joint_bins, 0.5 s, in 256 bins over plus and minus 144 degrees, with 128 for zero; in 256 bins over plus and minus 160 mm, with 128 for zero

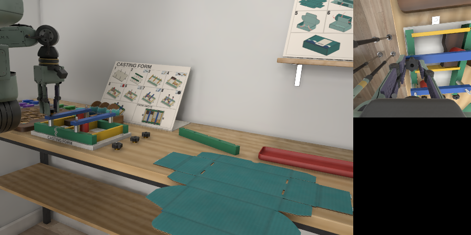R joints -96 111 58 133 -127 -96 -130, 493 96 959, 0 0 -100, 99 -11 0, 31. Torso joints 577. Base. Camera -202 -747 1173, 87 44 -22, 46 -89 6

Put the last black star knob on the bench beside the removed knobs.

129 127 128 128 128 127 100 2 128 128 128 128
